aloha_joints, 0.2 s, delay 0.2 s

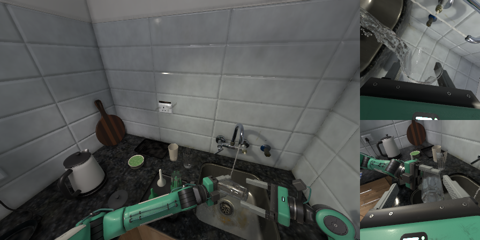R joints -9 36 10 131 91 -60 -42, 454 -218 226, 46 84 -27, 88 -48 -2, 102. L joints 35 18 -68 103 14 -13 134, 527 -174 153, 43 -90 -6, 32 9 94, 68. Torso joints 738. Base. Camera 145 9 697, 87 10 -47, 12 -99 0
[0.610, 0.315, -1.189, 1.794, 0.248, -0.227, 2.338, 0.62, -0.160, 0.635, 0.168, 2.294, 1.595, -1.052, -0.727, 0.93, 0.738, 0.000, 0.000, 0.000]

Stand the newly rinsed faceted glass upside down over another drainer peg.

[0.582, 0.369, -1.161, 1.856, 0.266, -0.182, 2.415, 0.46, -0.200, 0.655, 0.158, 2.345, 1.414, -1.042, -0.738, 0.93, 0.738, 0.000, 0.000, 0.000]
